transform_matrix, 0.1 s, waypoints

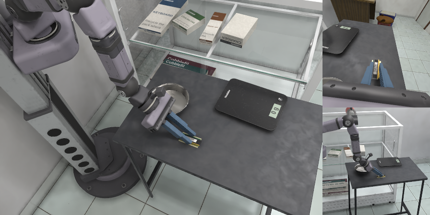R 402 -434 21, 50 -55 -66, -74 -67 0, 21. Camera 257 -838 787, 10 59 -80, 93 -34 -13
matrix: 0.447 -0.739 0.504 0.402 -0.492 -0.674 -0.552 -0.434 0.747 -0.001 -0.665 0.021; gripper: 0.021

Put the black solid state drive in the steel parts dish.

matrix: 0.445 -0.745 0.498 0.404 -0.499 -0.668 -0.552 -0.429 0.744 -0.003 -0.669 0.036; gripper: 0.018
